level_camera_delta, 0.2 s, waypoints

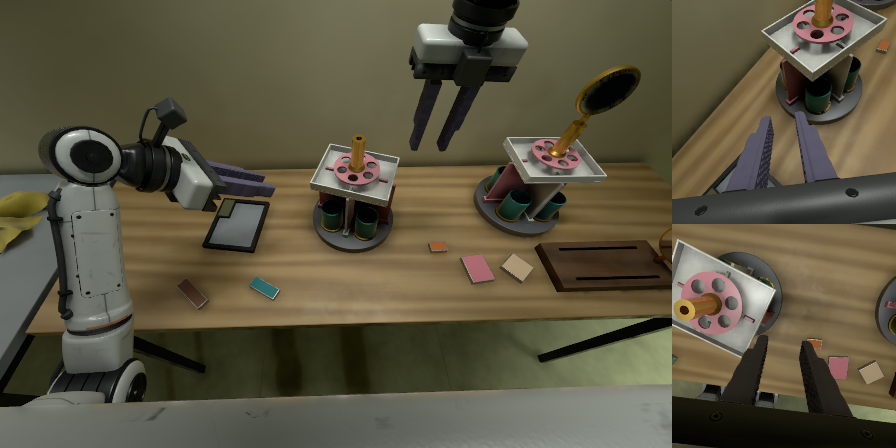R 161 302 392, -5 100 3, 100 4 2, 38. L -141 382 365, 56 68 48, 64 1 -77, 26. Base. Camera 563, 0 81 58, 100 0 0

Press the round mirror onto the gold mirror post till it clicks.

R552510491501487501500 L500500500500500500500 B500500500
